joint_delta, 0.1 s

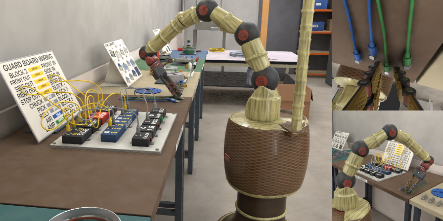R joints 43 26 25 77 -4 92 -30, 365 -334 891, -53 39 -76, -28 -92 -27, 24. Torso joints 89. Base. Camera 851 1497 1322, -22 -94 -27, -97 23 1

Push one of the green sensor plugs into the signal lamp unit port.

R499503503500500494500500 B500500500
